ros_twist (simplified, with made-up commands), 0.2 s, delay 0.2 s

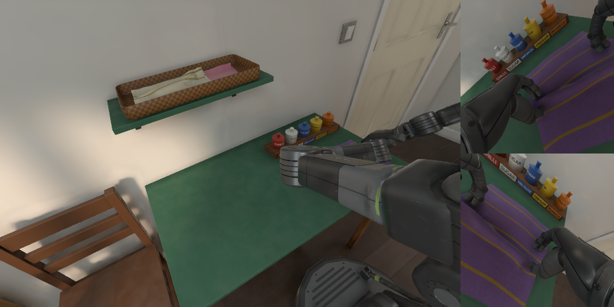R 371 -320 764, 1 5 -100, 100 5 1, 30, tips 15 26 124, 23 70 125, 6 71 124, -10 39 62, -21 39 56. L 376 -129 763, 1 -5 -100, -100 9 -1, 20, tips 15 -32 122, 23 -68 124, 6 -67 124, -10 -40 59, -21 -40 53. Base. Camera 47 490 1416, 69 -30 -66, -48 -87 -10

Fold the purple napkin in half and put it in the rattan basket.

right_twist: {linear: {x: 0.000, y: 0.000, z: 0.000}, angular: {x: 0.00, y: 0.00, z: 0.00}}
right_gripper: {position: 0.044}
right_thumb: {thumb_x: 0.000, thumb_y: 0.000, thumb_z: 0.000}
right_index: {index_x: 0.000, index_y: 0.000, index_z: 0.000}
right_middle: {middle_x: 0.000, middle_y: 0.000, middle_z: 0.000}
right_ring: {ring_x: 0.002, ring_y: 0.004, ring_z: 0.009}
right_little: {little_x: -0.003, little_y: 0.000, little_z: 0.012}
left_twist: {linear: {x: 0.002, y: -0.001, z: -0.003}, angular: {x: 0.00, y: 0.00, z: 0.00}}
left_gripper: {position: 0.023}
left_thumb: {thumb_x: 0.000, thumb_y: 0.005, thumb_z: 0.004}
left_index: {index_x: 0.000, index_y: 0.005, index_z: 0.000}
left_middle: {middle_x: 0.000, middle_y: 0.000, middle_z: 0.000}
left_ring: {ring_x: 0.001, ring_y: -0.002, ring_z: 0.005}
left_little: {little_x: -0.003, little_y: 0.006, little_z: 0.005}
cmd_vel: {linear: {x: 0.000, y: 0.000}, angular: {z: 0.00}}
